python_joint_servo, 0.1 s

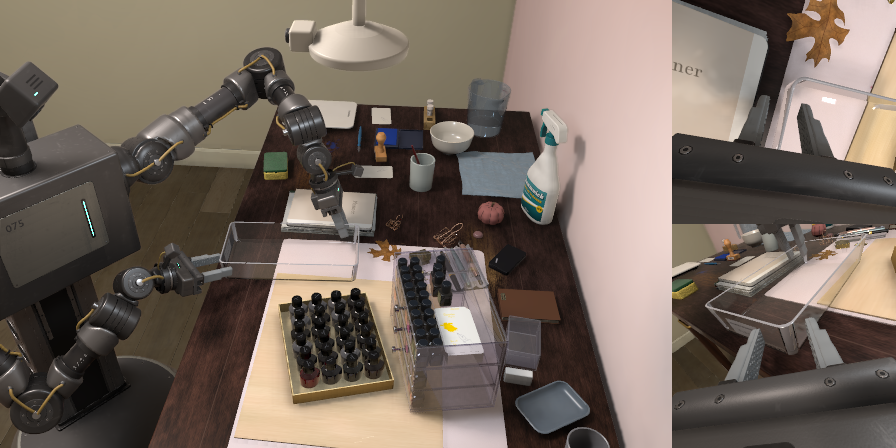R joints 28 -9 -70 115 -25 -49 -141, 281 292 48, 16 96 -23, 99 -16 2, 48. L joints 19 106 -23 121 -66 -6 -18, 381 594 47, 34 14 -93, 68 -72 14, 34. Torso joints 567. Camera 1289 -299 1049, -57 55 -61, 69 72 -1
right.servo_j([0.494, -0.165, -1.217, 2.004, -0.436, -0.850, -2.461])
right.gripper.move(0.048)
left.servo_j([0.336, 1.842, -0.401, 2.118, -1.153, -0.098, -0.307])
left.gripper.move(0.034)
torso.move(0.567)

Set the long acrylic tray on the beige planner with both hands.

right.servo_j([0.492, -0.161, -1.220, 2.004, -0.423, -0.844, -2.478])
right.gripper.move(0.043)
left.servo_j([0.337, 1.842, -0.402, 2.118, -1.152, -0.098, -0.307])
left.gripper.move(0.029)
